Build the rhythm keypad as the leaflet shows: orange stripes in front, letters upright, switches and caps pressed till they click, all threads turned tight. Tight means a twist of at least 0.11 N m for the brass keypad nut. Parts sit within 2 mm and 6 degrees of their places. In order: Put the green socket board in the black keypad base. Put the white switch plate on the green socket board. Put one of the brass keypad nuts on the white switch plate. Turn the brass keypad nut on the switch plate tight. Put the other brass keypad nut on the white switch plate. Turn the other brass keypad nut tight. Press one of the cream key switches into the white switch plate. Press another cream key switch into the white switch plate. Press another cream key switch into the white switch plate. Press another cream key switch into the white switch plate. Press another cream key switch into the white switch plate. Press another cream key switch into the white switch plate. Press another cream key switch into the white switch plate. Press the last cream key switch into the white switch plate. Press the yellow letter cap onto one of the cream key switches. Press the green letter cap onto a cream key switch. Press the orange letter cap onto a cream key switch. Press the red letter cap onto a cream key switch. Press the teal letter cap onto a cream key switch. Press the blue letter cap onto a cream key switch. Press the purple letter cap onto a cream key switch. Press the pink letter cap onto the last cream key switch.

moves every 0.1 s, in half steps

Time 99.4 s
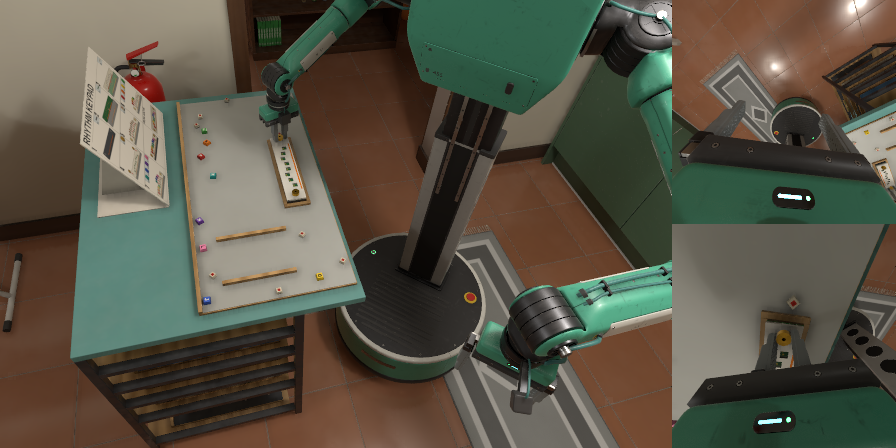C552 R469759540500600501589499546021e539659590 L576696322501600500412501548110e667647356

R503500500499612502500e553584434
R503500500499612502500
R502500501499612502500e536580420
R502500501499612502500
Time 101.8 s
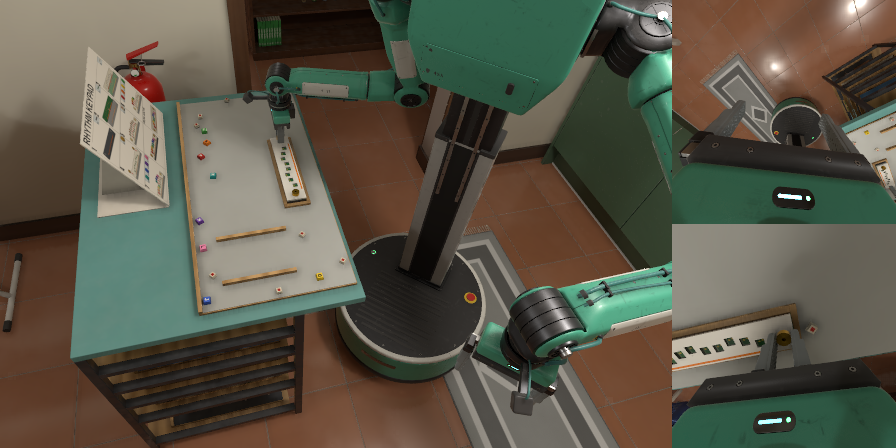C552 R471759540500600501479499598021e566697532 L576696322501600500412501548110e667647356

hold
hold
R502498501499500502510
R503498500499492502507
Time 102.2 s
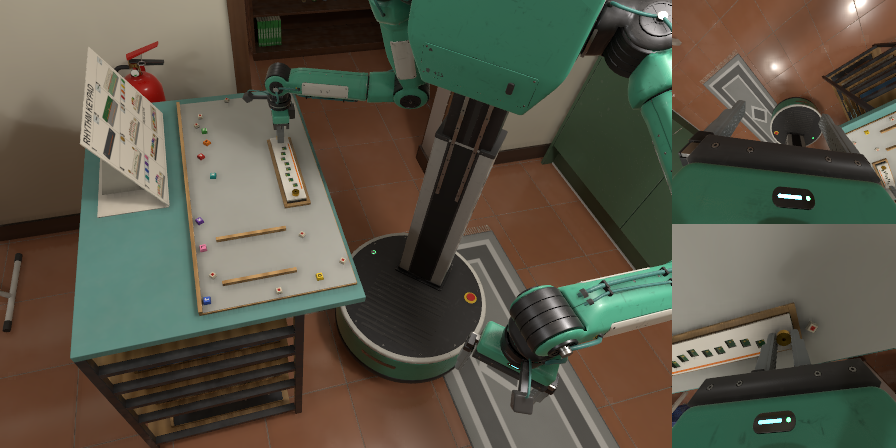C552 R471759540500600500483500599026e566697532 L576696322501600500412501548110e667647356

R503500500500450500500
R503502500500406500500
R503502502500388500500e464466606
R503502502500386500500
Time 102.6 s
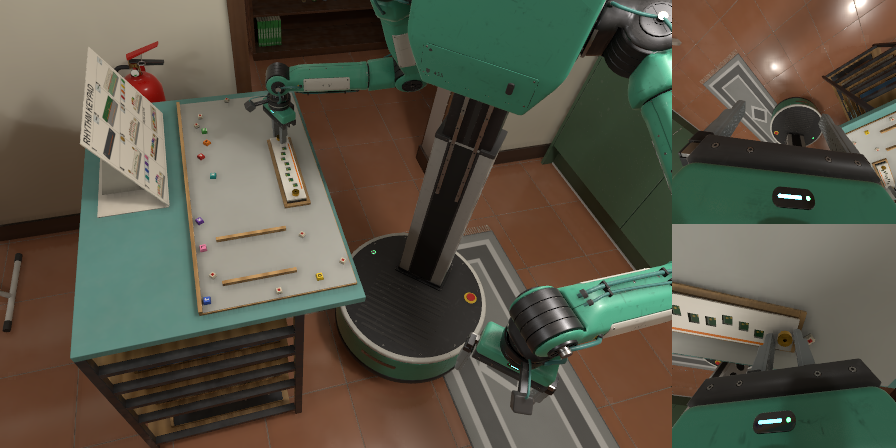C552 R470759540500600500431499572028e566691548 L576696322501600500412501548110e667647356

R504502501500384500500
R504500501500384500500
R504500501500386500500
R504500501500386500500
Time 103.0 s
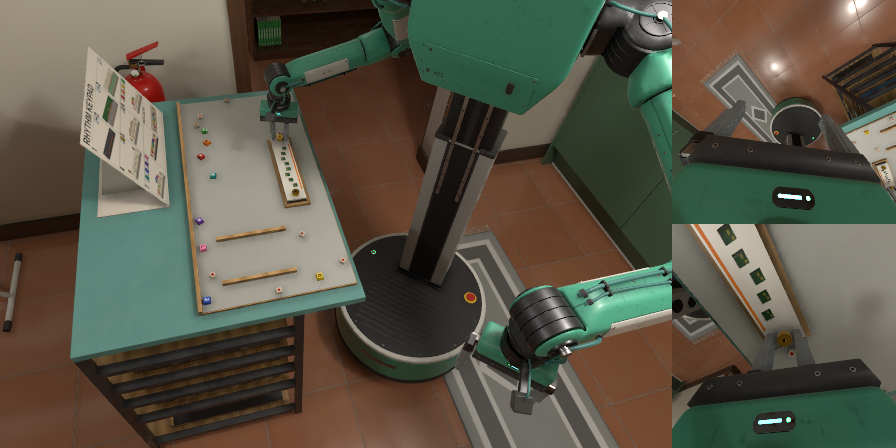C552 R470759540500600501400500491028e559679570 L576696322501600500412501548110e667647356

R504502501498386499500
R503502502498386499500
R502500501500386500500
R503500500500388500500
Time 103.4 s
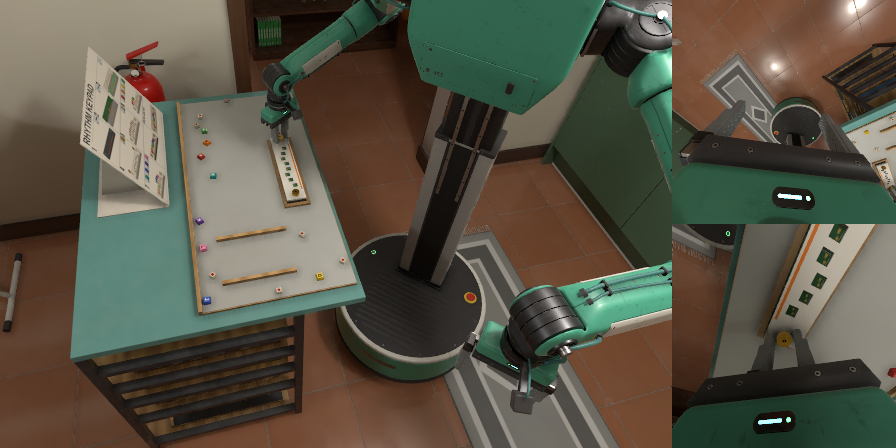C552 R469759540500600501444501417028e544664587 L576695322501600500412501548110e667647356

R504500501497388500500
R503500502497386500500
R503500502500386500500e424472510
R503500502500386500500e462504494
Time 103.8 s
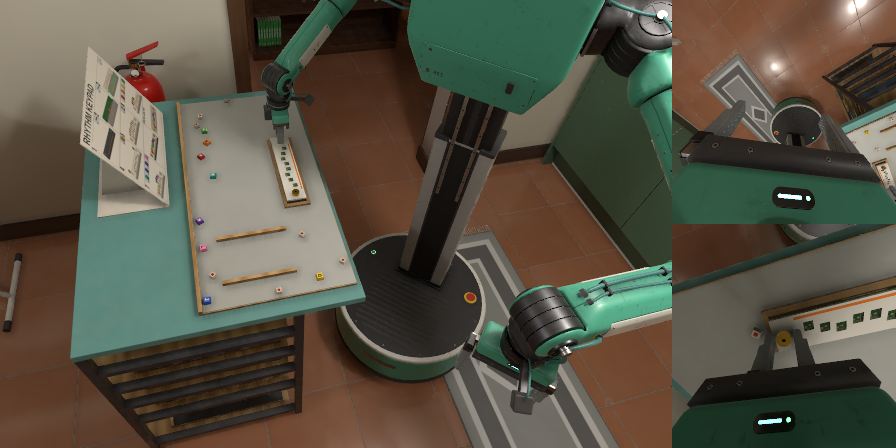C552 R469759540500600501528501404028e529651595 L576695322501600500412501548110e667647356

R503500500499386502500e474514491
R503500500499386502500e473512492
R503500502500386500500e473512492
R503502502500386500500e474514491
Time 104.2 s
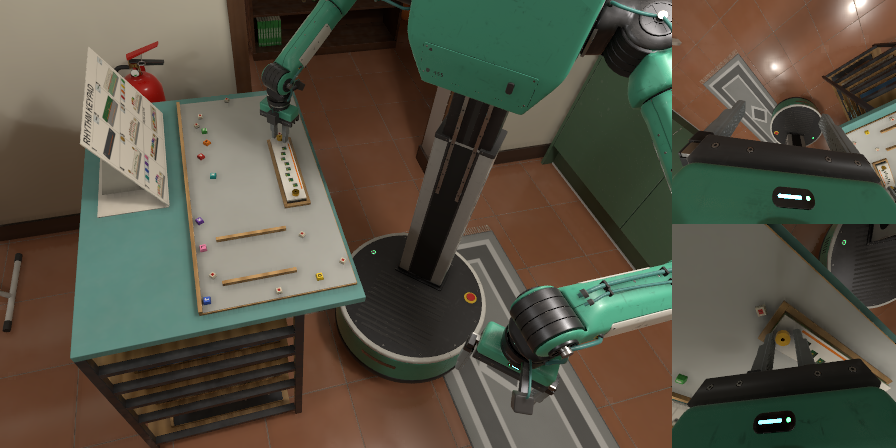C552 R469758540500600500592501461028e528650595 L576696322501600500412501548110e667647356

R503502502500386500500e477514490
R504500501500386500500e474514491
R504500501500386500500e473512492
R504500501500386500500e470510493
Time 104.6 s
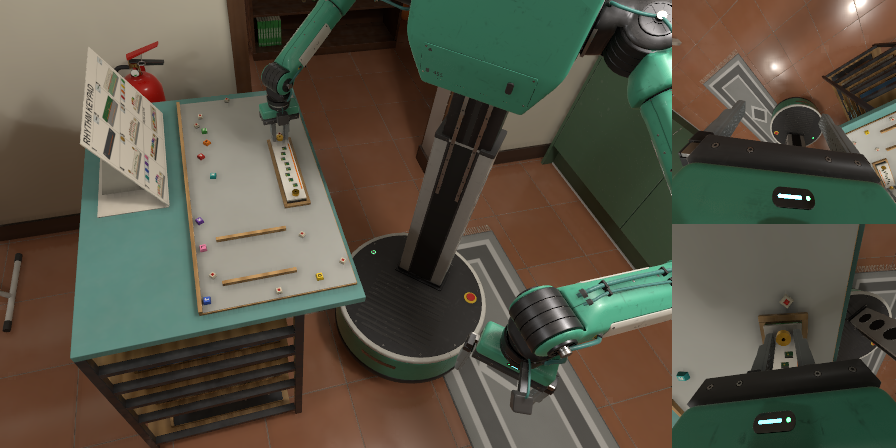C552 R469759541500600501588500547028e528650595 L576696322501600500412501548110e667647356

R504500501500386500500e465504493
R503502500500394500483e469510491
R502502501500434500500e477516490
R504500501500478500500
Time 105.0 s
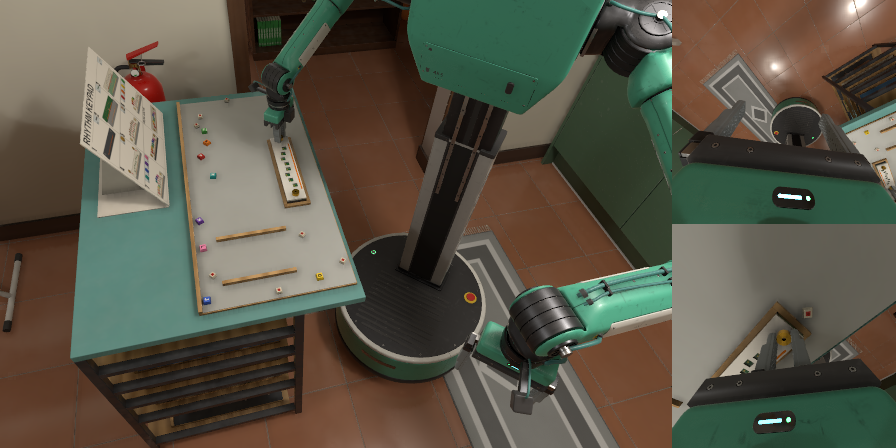C552 R469758541500600501536500593020e527649595 L576696322501600500412501548110e667647356

hold
R504500501500508500500
R503500500500550500500
R503500500500594500500e552574462
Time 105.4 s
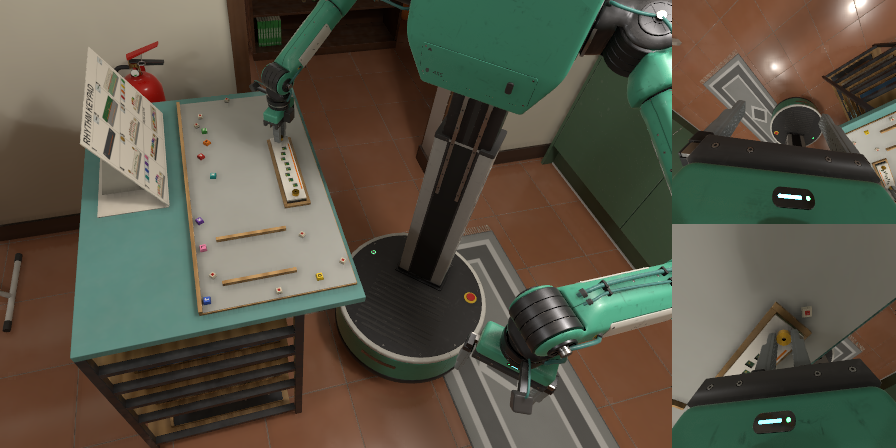C552 R469759541500600501549499587020e530652594 L576696322501600500412501548110e667647356

R503500500499610502500
R503500500499614502500e559588439
R503500500499616502500
R503500500499616502500e544584423
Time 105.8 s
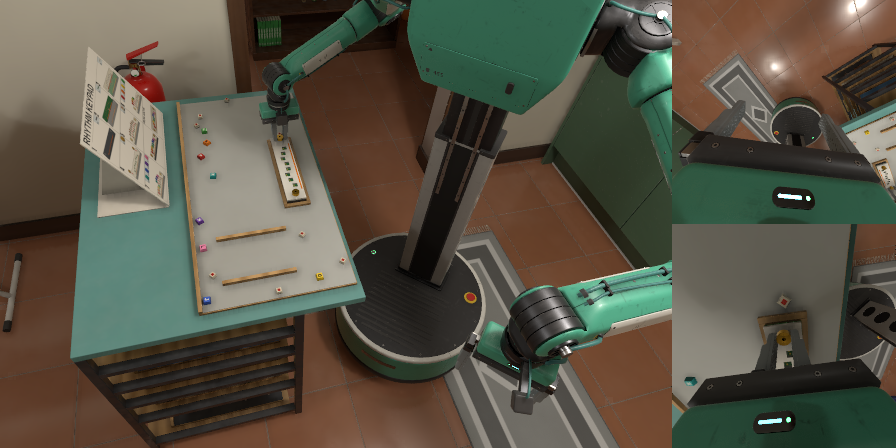C552 R470759541500600500598500518020e549668583 L576696322501600500412501548110e667647356

R503498500499614502500
R503498500500614500500e528578411
R503498500500614500500
R503498500499614502500e511572400
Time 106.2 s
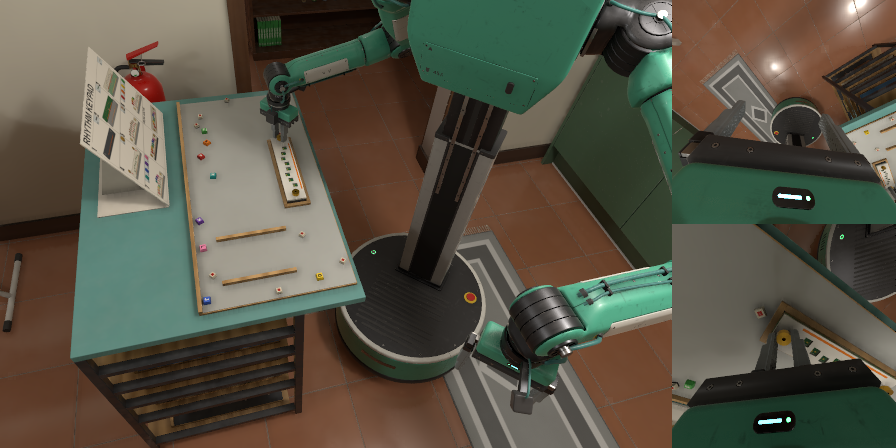C552 R470759541500600500576500435020e561682565 L576695322501600500412501548110e667647356

R503500500499614502500e499556419
R504500501500616500500e483532459
R506498499500614500500e476516489
R506498499500614500500e475512496
